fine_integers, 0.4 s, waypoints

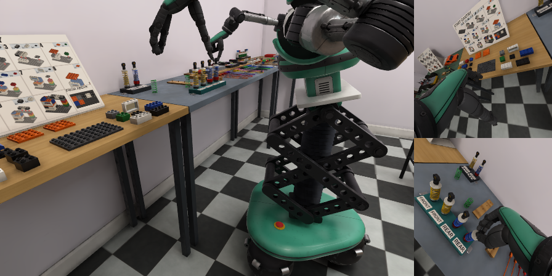R 470 -234 936, -1 1 -100, 100 10 0, 3, tips 15 37 124, 24 55 125, 7 55 126, -10 40 59, -21 41 54. L 361 431 1021, -1 -1 -100, -98 -19 1, 96, tips 15 12 123, 21 -106 124, 4 -106 125, -13 -107 122, -28 -104 102. Base. Camera 139 951 1042, 29 -87 -41, -95 -30 -3
46985,-23413,93553,-21027,-23240,-13,320,1545,3677,12419,2401,5506,12513,683,5486,12561,-962,3996,5919,-2138,4081,5395,36107,43125,102082,24166,-19849,-65,9600,1511,1199,12309,2108,-10569,12422,399,-10623,12529,-1252,-10687,12156,-2810,-10442,10219,0,0,0

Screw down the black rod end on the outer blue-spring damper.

47192,-23399,93517,-29148,-11606,40,0,1546,4274,12219,2301,5204,12413,585,5086,12362,-1054,4063,5769,-2099,4063,5248,36159,43154,102064,24161,-19845,-59,9600,1511,1199,12309,2108,-10569,12422,399,-10623,12529,-1252,-10687,12156,-2810,-10442,10219,0,5,0
